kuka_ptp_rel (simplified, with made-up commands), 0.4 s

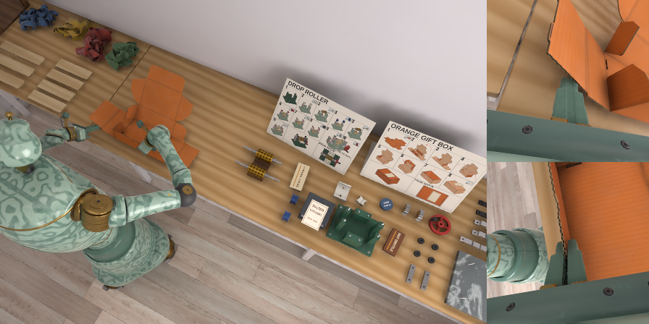R joints 62 39 -72 104 113 -78 -12, 410 -60 76, -15 58 -80, 99 4 -15, 3. L joints -14 34 -16 137 22 -64 70, 393 211 49, 78 -20 -59, 4 -93 36, 0. Torso joints 363. Base. Camera 37 -837 1527, 34 21 -92, 50 -87 -2

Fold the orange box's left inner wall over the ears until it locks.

R: PTP_REL {A1 -5.42, A2 1.96, A3 0.39, A4 4.74, A5 -13.00, A6 6.99, A7 -2.07}
R: GRIP(0.0)
L: PTP_REL {A1 11.80, A2 5.85, A3 -1.98, A4 0.53, A5 22.33, A6 -3.47, A7 -0.94}
L: GRIP(20.0)
